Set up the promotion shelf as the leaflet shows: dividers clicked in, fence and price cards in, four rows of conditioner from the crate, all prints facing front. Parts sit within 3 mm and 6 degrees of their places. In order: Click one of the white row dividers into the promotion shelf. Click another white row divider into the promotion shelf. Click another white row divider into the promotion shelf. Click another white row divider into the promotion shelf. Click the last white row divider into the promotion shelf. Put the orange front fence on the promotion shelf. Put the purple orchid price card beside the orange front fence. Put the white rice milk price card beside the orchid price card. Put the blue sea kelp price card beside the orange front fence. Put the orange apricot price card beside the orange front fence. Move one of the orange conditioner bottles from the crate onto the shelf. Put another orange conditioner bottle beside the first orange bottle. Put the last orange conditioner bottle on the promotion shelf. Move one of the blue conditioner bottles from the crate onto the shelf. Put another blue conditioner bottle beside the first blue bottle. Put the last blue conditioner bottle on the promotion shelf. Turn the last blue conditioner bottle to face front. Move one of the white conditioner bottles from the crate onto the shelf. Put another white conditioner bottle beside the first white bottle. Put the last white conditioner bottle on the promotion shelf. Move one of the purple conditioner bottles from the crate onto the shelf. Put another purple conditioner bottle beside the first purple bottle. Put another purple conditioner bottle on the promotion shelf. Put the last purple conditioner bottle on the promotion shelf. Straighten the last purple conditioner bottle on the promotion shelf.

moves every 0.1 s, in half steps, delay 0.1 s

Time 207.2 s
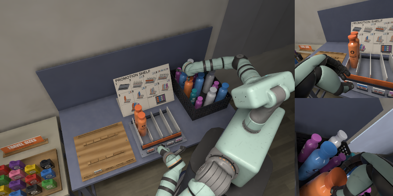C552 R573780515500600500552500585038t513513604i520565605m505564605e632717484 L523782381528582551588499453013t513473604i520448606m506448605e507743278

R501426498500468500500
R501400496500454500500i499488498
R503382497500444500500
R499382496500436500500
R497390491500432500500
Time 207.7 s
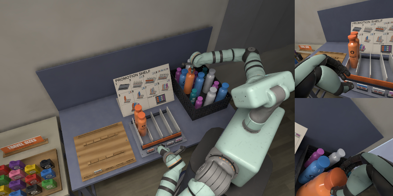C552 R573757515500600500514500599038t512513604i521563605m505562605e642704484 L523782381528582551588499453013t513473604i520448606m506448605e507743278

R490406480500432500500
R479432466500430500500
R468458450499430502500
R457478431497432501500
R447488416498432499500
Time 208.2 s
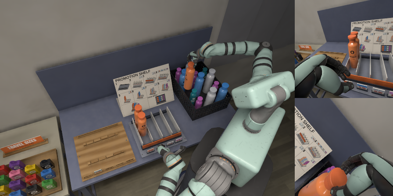C552 R569740508500600501456499590038t512513604i521563605m505563605e654692481 L523782381528582551588499453013t513473604i520448606m506448605e507743278

R441494403500430500500
R435494395499430502500
R436494393497430501500
R436494393497430501500
R435494395497430501500
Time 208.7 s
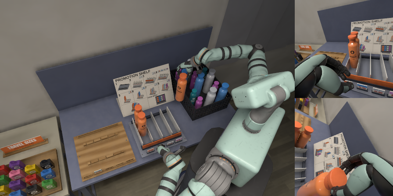C552 R551740479501600501407500537038t512513604i521563605m505562605e647698484 L523782381528582551588499453013t513473604i520448606m506448605e507743278

R435494395497430501500
R434494392497430501500
R434494392497432501500
R436494393497432501500
R436496393499430502500
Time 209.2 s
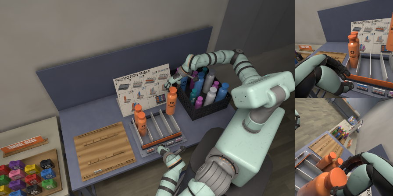C552 R533739451500600500404500471038t512513604i521563605m505562605e624708486 L523782381528582551588499453013t513473604i520448606m506448605e507743278

R433500396499430502500
R430510406498430499500e380532455
R421526420498432499500
R418544436499432502500
R421558453499434502500
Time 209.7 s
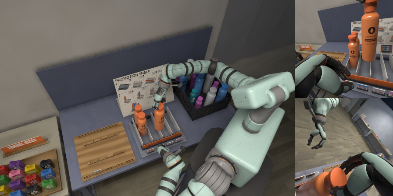C552 R512745426501600500443500418038t512513604i521563605m505562605e592716475 L523782381528582551588499453013t513473604i520448606m506448605e507743278

R432560470499442502500
R443552482501450503500t503522496m500491498
R459534491501464503500
R478516495501478503500
R494504498501488503500
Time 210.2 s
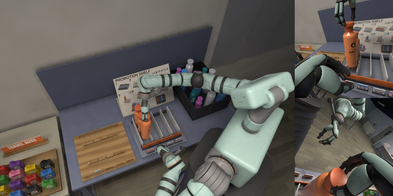C552 R495759420500600499487499401038t513513605i521564605m505563605e568719453 L522782381528582551588499453013t513473604i520448606m506448605e507743278

hold
R504494501
hold
R502494501
hold
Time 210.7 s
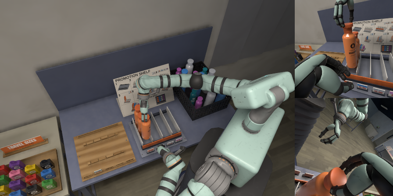C552 R494760420500600500490500400038t513513605i521564605m505562605e566719450 L523782381528582551588499453013t513473604i520448606m506448605e507743278

hold
hold
hold
R508494502
R508494502
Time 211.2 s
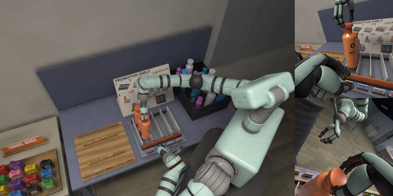C552 R494760420500600500490500400038t513513605i521564605m505562605e566719450 L523782381528582551588499453013t513473604i520448606m506448605e507743278

R506496502
Rt501521495m500491497
hold
hold
R504492499500502500500
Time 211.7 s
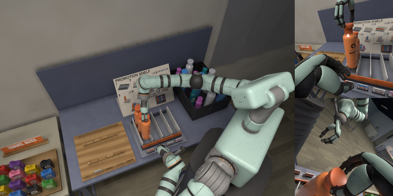C552 R495760420500600500490500400038t513513605i521564605m505562605e566719451 L523782381528582551588499453013t513473604i520448606m506448605e507743278

R504492499500508500500
R504494501500520500500
R504496501500530500500
R506496502500542500500
R504494499500552500500
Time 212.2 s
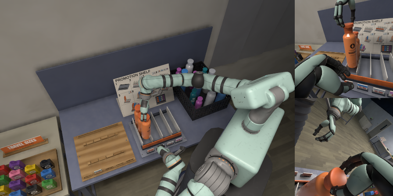C552 R495760420500600500472500404038t513513605i521564605m505562605e569721454 L523782381528582551588499453013t513473604i520448606m506448605e507743278

R504494499500558500500
R504494499499558502500
R504494499499550502500
R504494499498538499500
R502494501498526499500
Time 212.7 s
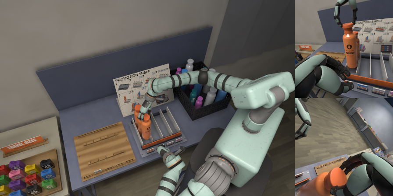C552 R495760420500600500428500430038t513513605i521564605m505562605e578723462 L523782381528582551588499453013t513473604i520448606m506448605e507743278

R502494501500516500500
hold
R504494499499502502500
hold
R504494501500500500500
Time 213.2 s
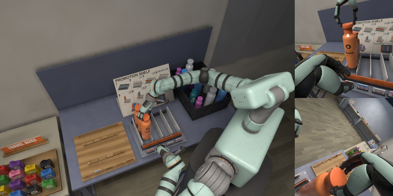C552 R495760420500600500421499438038t513513605i521564605m505562605e579723464 L523782381528582551588499453013t513473604i520448606m506448605e507743278

hold
R503494499
hold
R501494498
hold
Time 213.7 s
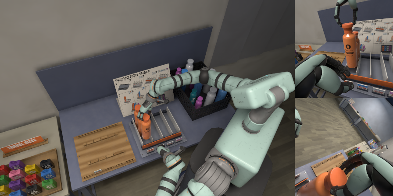C552 R495760420500600500421500438038t513513605i521564605m505562605e579723464 L523782381528582551588499453013t513473604i520448606m506448605e507743278

hold
R502496501
R500504500
R501516503500502500500
R501530503
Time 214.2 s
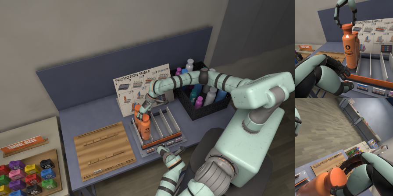C552 R494762420500600500421500438038t513513605i521564605m505562605e579723463 L523782381528582551588499453013t513473604i520448606m506448605e507743278

R501542504
R503548505
R503548505
R503538503
R504526501
